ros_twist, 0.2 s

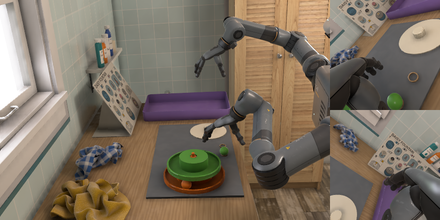R 542 -263 275, 3 -3 -100, 100 -1 3, 96, tips 17 -13 122, 29 106 123, 6 107 125, -18 107 121. L 474 3 74, -1 1 -100, -95 32 1, 96, tips 17 28 115, 31 -120 114, 6 -121 116, -19 -120 112. Camera 437 1360 776, 18 -91 -38, -98 -17 -7

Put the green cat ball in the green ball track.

right_twist: {linear: {x: 0.000, y: 0.000, z: 0.000}, angular: {x: 0.00, y: 0.00, z: 0.00}}
right_gripper: {position: 0.096}
right_thumb: {thumb_x: 0.000, thumb_y: 0.000, thumb_z: 0.000}
right_index: {index_x: 0.000, index_y: 0.000, index_z: 0.000}
right_middle: {middle_x: 0.000, middle_y: 0.000, middle_z: 0.000}
right_ring: {ring_x: 0.000, ring_y: 0.000, ring_z: 0.000}
left_twist: {linear: {x: 0.000, y: 0.002, z: -0.059}, angular: {x: 0.00, y: 0.00, z: 0.00}}
left_gripper: {position: 0.096}
left_thumb: {thumb_x: 0.002, thumb_y: -0.054, thumb_z: 0.029}
left_index: {index_x: -0.004, index_y: 0.050, index_z: 0.035}
left_middle: {middle_x: 0.000, middle_y: 0.055, middle_z: 0.035}
left_ring: {ring_x: 0.004, ring_y: 0.055, ring_z: 0.035}
